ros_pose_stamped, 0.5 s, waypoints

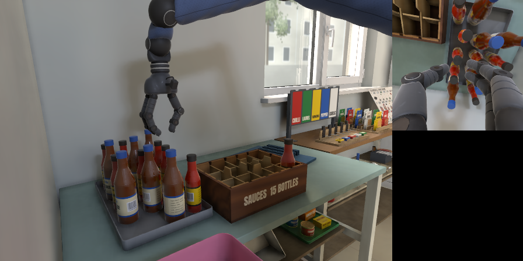R 815 88 240, 0 1 -100, 18 98 1, 37, tips 0 -30 176, 15 29 178, -15 29 178. Base. Camera 206 560 387, 68 -70 -21, -72 -69 -4
pose: {position: {x: 0.8153, y: 0.0875, z: 0.2396}, orientation: {x: 0.089, y: 0.996, z: 0.003, w: 0.001}}
gripper: {position: 0.0366}
thumb: {thumb_x: 0.0000, thumb_y: -0.0301, thumb_z: 0.1764}
index: {index_x: 0.0152, index_y: 0.0291, index_z: 0.1780}
middle: {middle_x: -0.0152, middle_y: 0.0289, middle_z: 0.1779}
base: {forward: 0.0000, left: 0.0000, turn_left: 0.000}

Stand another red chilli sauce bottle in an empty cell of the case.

pose: {position: {x: 0.8124, y: 0.0843, z: 0.1842}, orientation: {x: 0.089, y: 0.996, z: -0.002, w: 0.001}}
gripper: {position: 0.0357}
thumb: {thumb_x: 0.0000, thumb_y: -0.0282, thumb_z: 0.1764}
index: {index_x: 0.0152, index_y: 0.0272, index_z: 0.1780}
middle: {middle_x: -0.0152, middle_y: 0.0269, middle_z: 0.1779}
